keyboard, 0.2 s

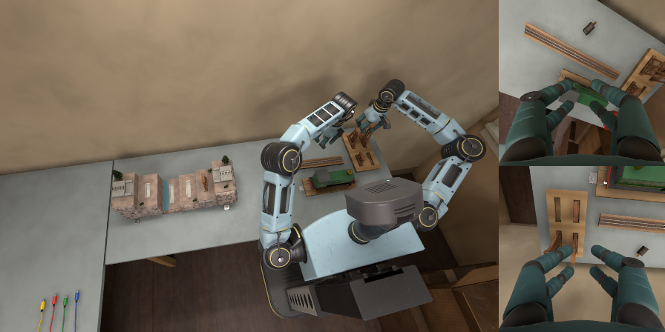R 519 915 657, 0 100 0, -97 0 -25, 25, tips 19 -20 131, 19 21 131, -19 20 131, -19 -20 131. L 313 875 560, 0 100 0, 83 0 56, 24, tips 19 20 131, 19 -20 131, -19 -20 131, -19 20 131. Base. Camera 1986, 0 89 45, 100 0 0

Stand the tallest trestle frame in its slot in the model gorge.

R> x1 B -4 -17 -2.7
